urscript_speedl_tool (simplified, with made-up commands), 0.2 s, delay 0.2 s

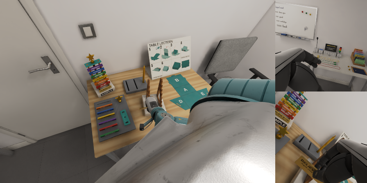R 63 543 325, -3 94 34, -16 -34 92, 0, tips 15 39 124, 21 53 125, 4 54 125. L -593 135 -140, -61 64 47, 63 4 77, 96, tips 15 12 123, 21 -106 124, 4 -106 125. Base. Head -42 51. Camera 1479, 0 77 63, 100 0 0

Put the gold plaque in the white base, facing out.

right: speedl(in_tool([-0.083, -0.017, 0.089, -0.03, -0.04, 0.06]), a=5)
right: rq_move(254)
right: set_thumb([0.000, 0.000, 0.000])
right: set_index([0.000, 0.000, 0.000])
right: set_middle([0.000, 0.000, 0.000])
left: speedl(in_tool([0.000, 0.000, 0.000, 0.00, 0.00, 0.00]), a=5)
left: rq_move(0)
left: set_thumb([0.000, 0.000, 0.000])
left: set_index([0.000, 0.000, 0.000])
left: set_middle([0.000, 0.000, 0.000])
set_base([0.000, 0.000, 0.00])
set_head([0.00, 0.00])
